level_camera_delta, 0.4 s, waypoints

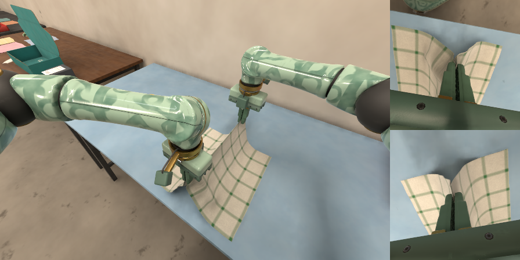R 175 398 453, 2 100 -2, 78 -3 -63, 2. L -20 396 218, 0 100 0, -77 0 63, 2. Base. Head 0 45. Camera 545, 0 71 71, 100 0 0

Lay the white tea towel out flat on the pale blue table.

R500573499501501499498 L497575504500500500498 B500500500
